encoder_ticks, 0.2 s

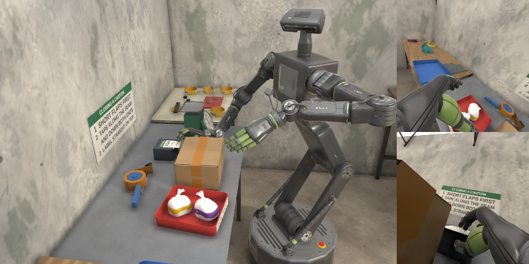R joints 20 39 -56 73 -92 -48 161, 580 -265 75, 87 18 -46, 49 -25 83, 30, tips 15 24 124, 23 69 125, 6 70 125, -10 40 66, -22 39 60. L joints -39 94 36 128 37 -39 124, 500 303 364, 53 -59 -61, -78 -62 -8, 96, tips 15 13 123, 22 -106 124, 4 -106 125, -13 -107 122, -28 -105 102. Torso joints 472. Base. Camera 955 1336 959, -25 -86 -45, -95 31 -5
2276,2486,1407,2883,1004,1501,3878,30,15,24,124,23,69,125,6,70,125,-10,40,66,-22,39,60,1607,3117,2453,3506,2465,1603,3462,96,15,13,123,22,-106,124,4,-106,125,-13,-107,122,-28,-105,102,472,0,0,2048

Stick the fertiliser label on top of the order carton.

2291,2474,1406,2863,1002,1509,3882,30,15,25,124,23,69,125,6,70,125,-10,40,67,-21,39,59,1607,3117,2453,3506,2465,1603,3462,96,15,13,122,22,-106,124,4,-106,126,-13,-106,121,-28,-105,102,472,0,0,2048
